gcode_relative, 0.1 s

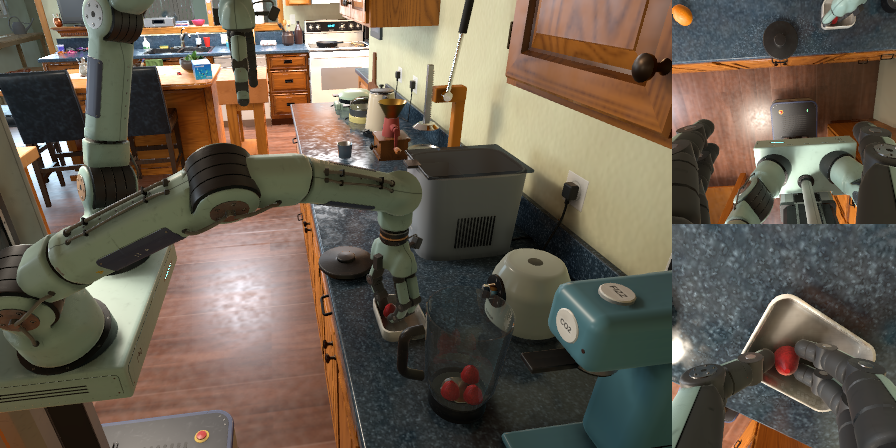R 724 -131 943, 0 0 -100, 47 -88 0, 21, tips 0 -22 177, 15 21 178, -15 23 178. L 442 86 1399, 0 0 -100, 0 -100 0, 152, tips 0 92 177, 15 -91 178, -15 -91 178. Camera 503 -917 1589, 11 88 -47, 99 -14 -2

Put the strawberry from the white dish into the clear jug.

T1 G91 G1 X0.0 Y0.0 Z0.0 A0.0 B0.0 C0.0 S6.2
